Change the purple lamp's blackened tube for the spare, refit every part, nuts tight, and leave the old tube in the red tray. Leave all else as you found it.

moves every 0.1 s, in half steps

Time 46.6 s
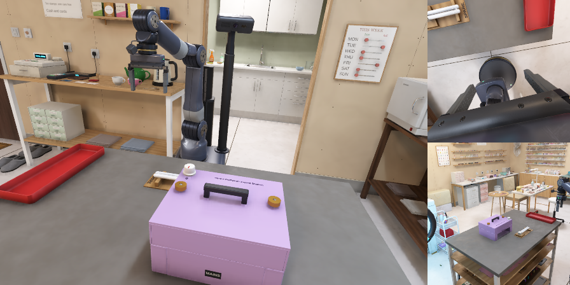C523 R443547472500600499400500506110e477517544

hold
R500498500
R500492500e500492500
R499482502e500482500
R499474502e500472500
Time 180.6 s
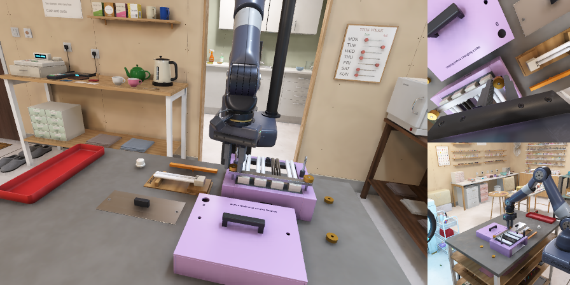C523 R519579391500600500404500528025e524463453

R498498504500382500500
R498498504500382500500
R498498504503380499500
R498498504503380499500
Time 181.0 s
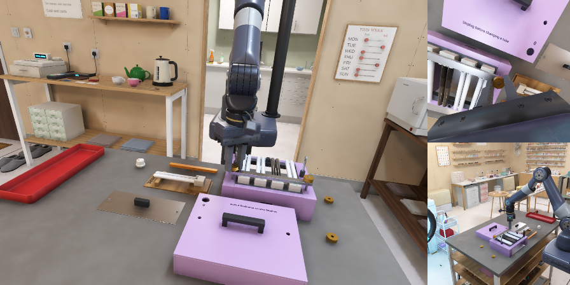C523 R519579391500600500418500443025e524463453

R498498504500382500500
R498498504500382500500
R496498503500380500500
R496498503500380500500
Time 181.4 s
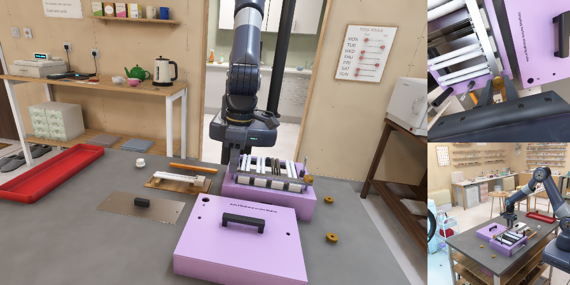C523 R519579391500600500491500400025e524463453

R496498503500382500500
R496498503500380500500
R496498503500380500500
R496498503500390500500
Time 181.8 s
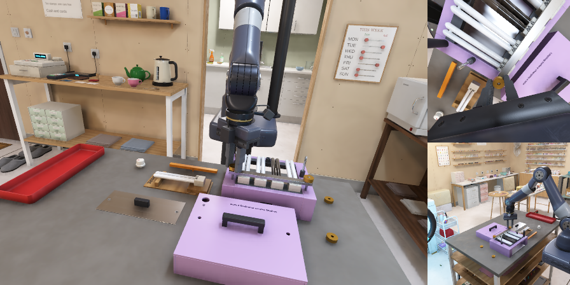C523 R519579391500600500564500423025e524463453

R496498503500430500500
R497500501500474500510
R497500501500496500507
hold
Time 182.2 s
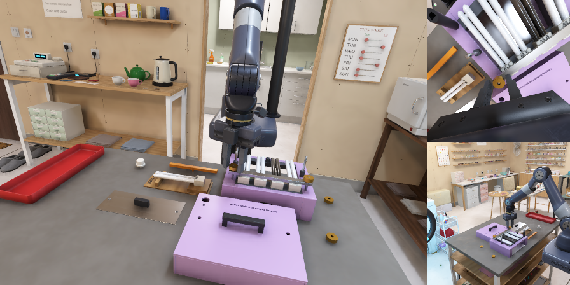C523 R519579391500600500585500447032e524463453

hold
R501498503500508500500
R501498503500550500500
R499498502500594500500
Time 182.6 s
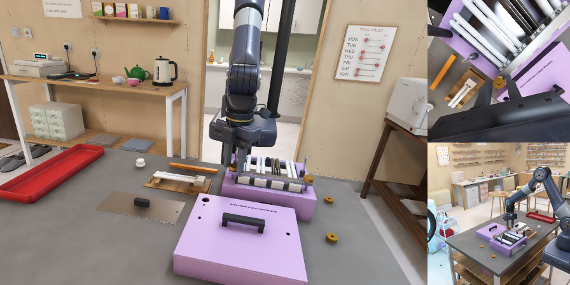C523 R519579391500600500569500427032e524463453

R499498502500614500500
R499498502500620500500
R499500502500620500500
R499500502500620500500
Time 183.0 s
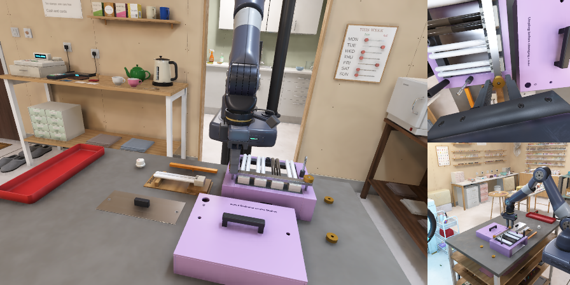C523 R519579391500600500488500401032e524463453

R499498502500618500500
R499498502499620502500
R499498502499618502500
R499498502500618500500
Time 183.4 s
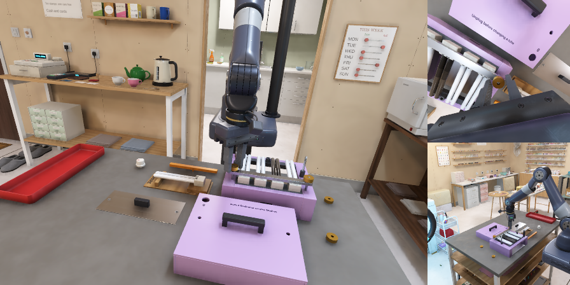C523 R519579391500600500421500438032e524463453

R499498502500618500500
R499500502500620500500
R499500502500618500500
R499498502500618500500
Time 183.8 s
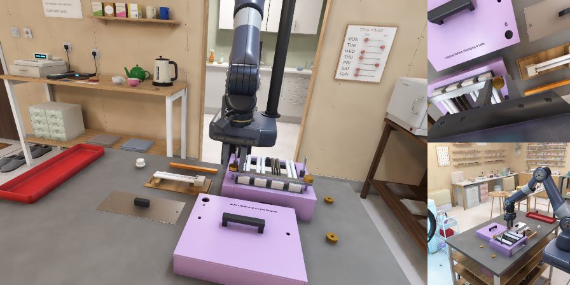C523 R519579391500600500405500532032e524463453

R499498502499618502500
R499498502499620502500
R501500503500620500500
R499500502498620499500
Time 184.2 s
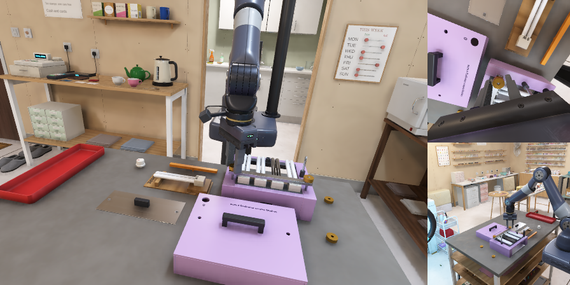C523 R519579391500600500465500594032e524463453

R499498502499620502500
R499498502499618502500
R499498502500618500500
R499498502500618500500
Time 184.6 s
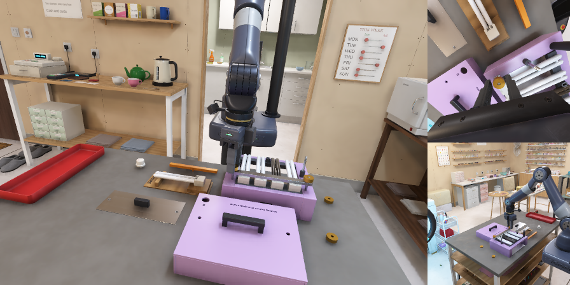C523 R519578391500600500550500587032e524463453

R499500502500620500500
R501500503499612502500
R499498502499572502500
R499498502500526500487
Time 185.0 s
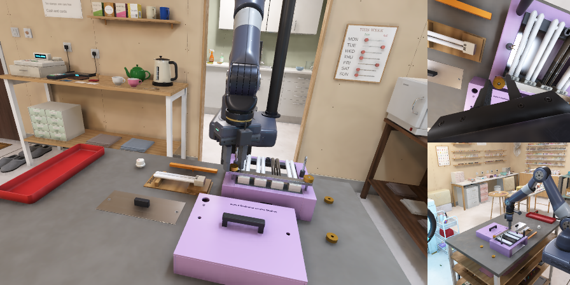C523 R519579391500600500592500540032e524463453

hold
hold
hold
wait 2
R499498502498450499500
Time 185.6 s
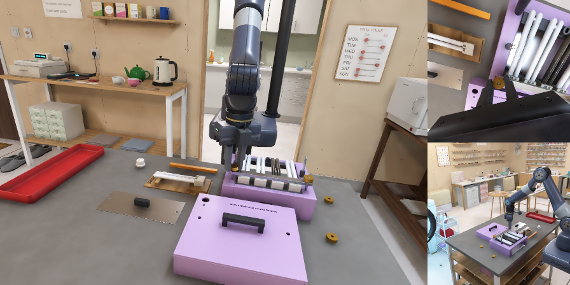C523 R519579391500600501591500542024e524463453

R499498502498402499500
R499498502500382500500
R499498502500382500500
R499498502500380500500
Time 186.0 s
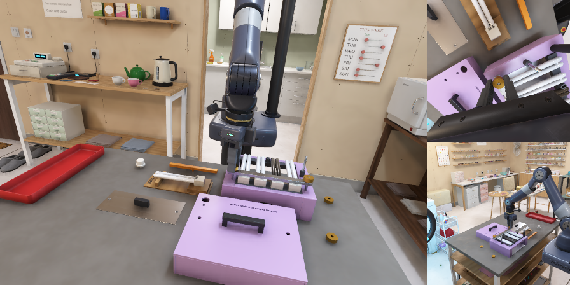C523 R519579391500600500537500593024e524463453

R499498502501382498500
R499498502501382498500
R499498502500380500500
R498498504500380500500
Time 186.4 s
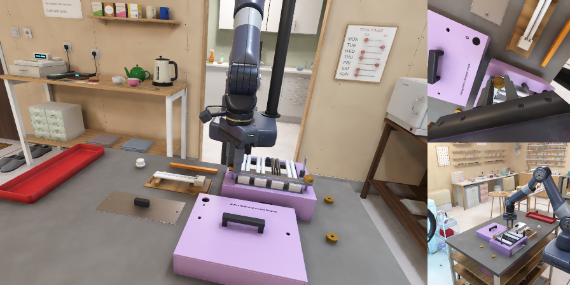C523 R519578391500600500442500582024e524463453

R498498504500380500500
R498498504501380498500
R498498504501380498500
R498498504500380500500
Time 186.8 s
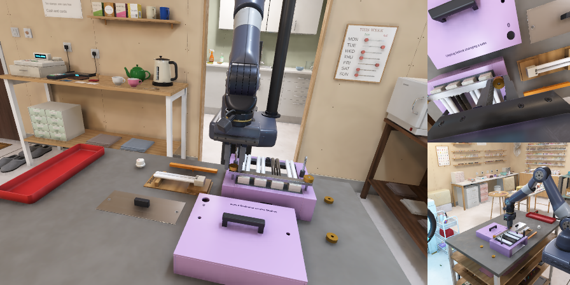C523 R519578391500600500400500507024e524463453

R498498504500382500500
R498498504500380500500
R498498504500382500500
R498498504500382500500
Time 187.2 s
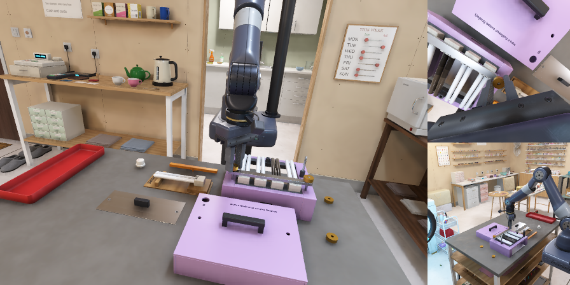C523 R519578391500600500431500427024e524463453

R498498504500382500500
R496498503500380500500
R496498503500380500500
R496498503500382500500
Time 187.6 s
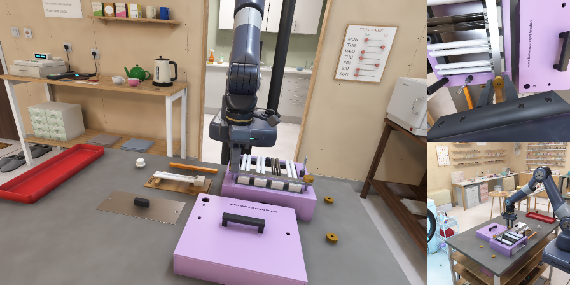C523 R519578391500600500513500401024e524463453

R496498503500382500500
R496498503500380500500
R496498503500388500500
R496498503500430500500
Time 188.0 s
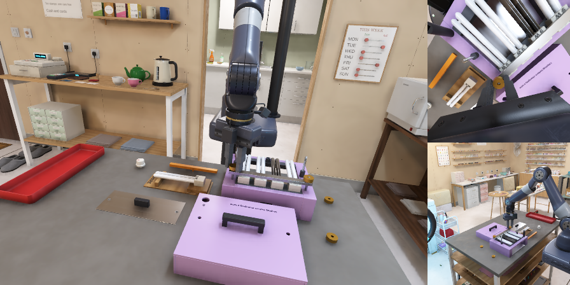C523 R519578391500600500581500442024e524463453

R497498501500472500510
R497500501500496500508
hold
hold
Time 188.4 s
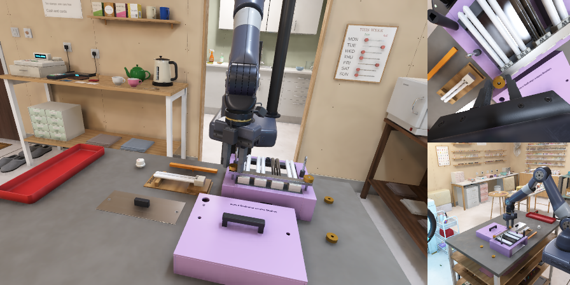C523 R519578391500600500584500446032e524463453

R499498502500508500500
R499498502500548500500
R499498502499594502500
R499498502499616502500
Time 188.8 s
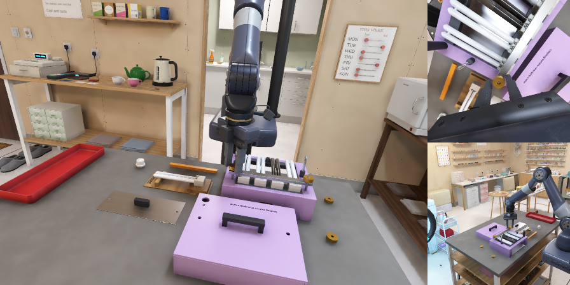C523 R519578391500600500551500414032e524463453

R501498503500618500500
R499498502500620500500
R499500502500620500500
R499500502500618500500
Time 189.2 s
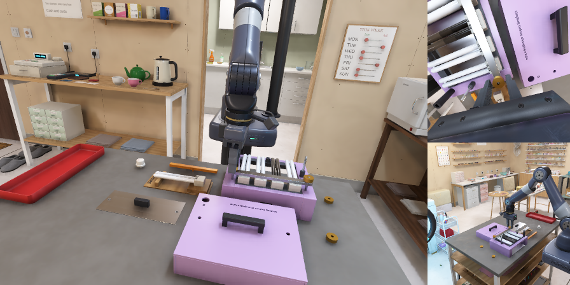C523 R519578391500600500466500406032e524463453

R499498502500620500500
R499498502500620500500
R499498502500618500500
R499500502500620500500
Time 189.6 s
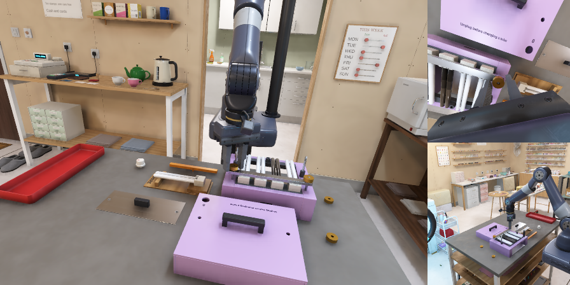C523 R519578391500600500406500467032e524463453

R499500502499618502500
R499498502499620502500
R501498503500620500500
R499498502500618500500
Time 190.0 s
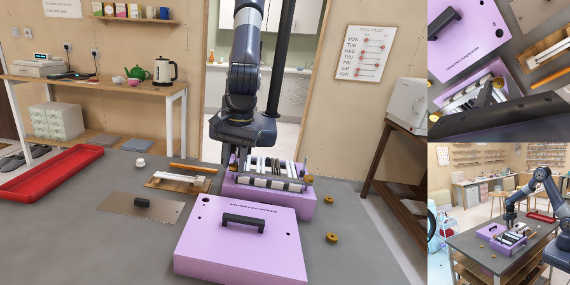C523 R519578391500600500415500553032e524463453

R499500502500620500500
R499498502500620500500
R499498502499620502500
R499498502499620502500
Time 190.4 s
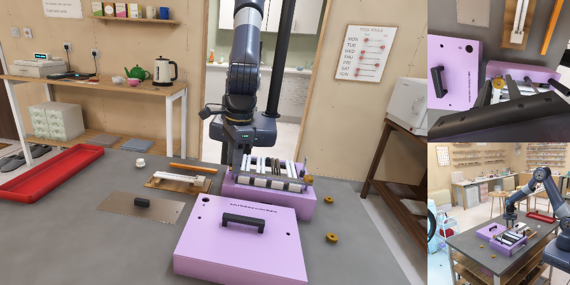C523 R519578391500600500487500599032e524463453

R501500503500612500500
R499500502498572499500
R499498502500528500486
R499498502500504500500
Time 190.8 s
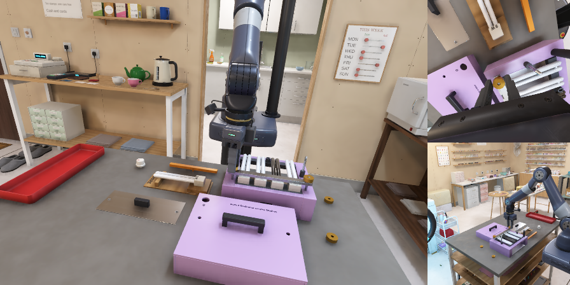C523 R519578391500600500530500595025e524463453

hold
hold
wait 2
R499500502500450500500
R499500502500400500500
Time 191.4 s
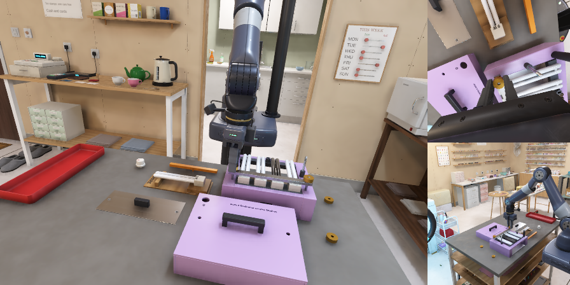C523 R519578391500600500526500597023e524463453

R499500502500382500500
R499500502500382500500
R499500502501380498500
R498500504501380498500
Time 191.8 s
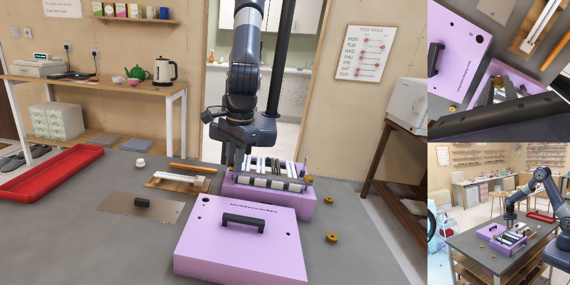C523 R519578391500600500434500575023e524463453

R498500504501380498500
R498500504500380500500
R498500504501380498500
R498500504501380498500
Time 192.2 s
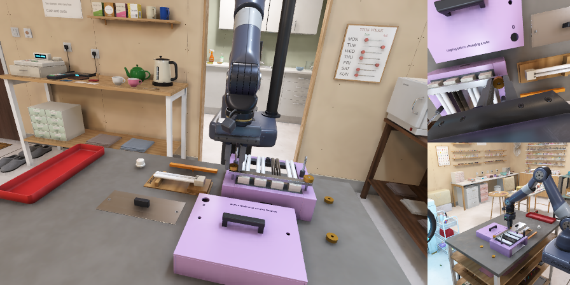C523 R519578391500600500400500496023e524463453

R498500504500380500500
R498500504500380500500
R498498504500380500500
R498498504500380500500
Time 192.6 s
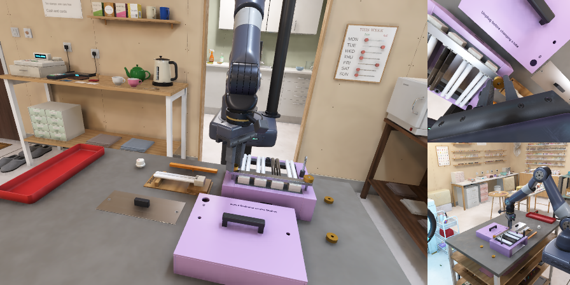C523 R519578391500600500440500420023e524463453

R496500503501382498500
R496500503501380498500
R496500503500380500500
R496500503499382502500
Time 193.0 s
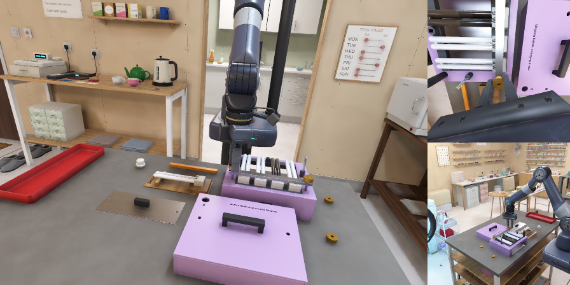C523 R519578391501600500524500403023e524463453

R496498503500380500500
R497498501500388500500
R497500501500430500500
R497500501500474500500
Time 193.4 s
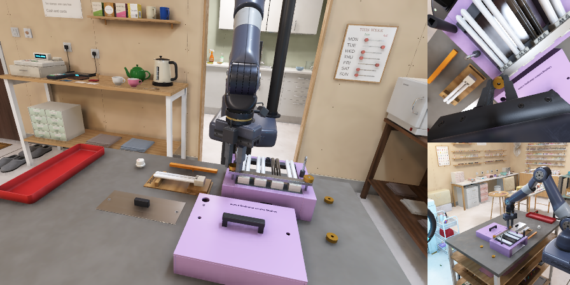C523 R519578391500600500583500444023e524463453

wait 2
R497498501
R497496501
R497492501
R497488501
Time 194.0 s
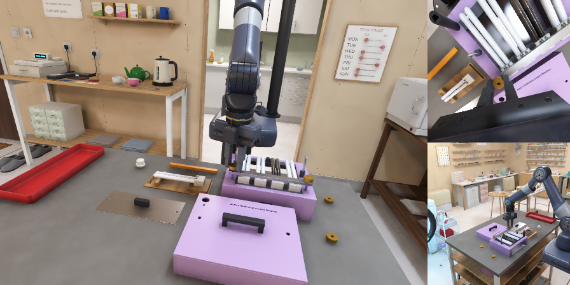C523 R519578391500600501584500447023e524462453

R497488501
R499492502
hold
hold
hold
